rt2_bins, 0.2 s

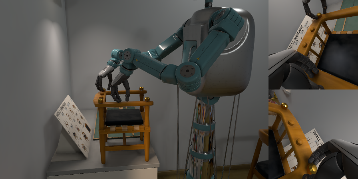R 565 -133 1105, 0 0 -100, 87 50 0, 30, tips 16 26 124, 24 68 125, 7 74 126. L 468 121 1106, -18 10 -98, -84 51 20, 29, tips 15 -25 124, 24 -69 125, 7 -69 125. Base. Camera 494 1165 1387, -8 -97 -22, -100 8 -1

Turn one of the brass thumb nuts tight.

0 132 114 128 128 128 128 182 128 128 128 128 128 128 128 127 128 128 128 128 128 128 128 154 128 128 128 128 128 128 128 128 128 128 128 128
